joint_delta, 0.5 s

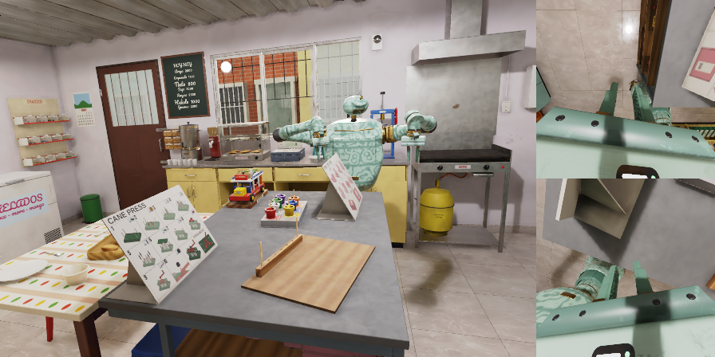R joints 110 54 -79 126 137 -113 80, 413 -192 1093, 17 11 -98, 52 -85 -1, 27. L joints 114 39 -93 69 142 -124 59, 586 295 1098, 0 -1 -100, -25 -97 0, 27. Torso joints 304. Base. Camera 2390 2 1413, -94 -26 -21, -25 97 -7

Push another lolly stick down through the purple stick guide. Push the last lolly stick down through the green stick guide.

L500500500501500500500500 B507631361
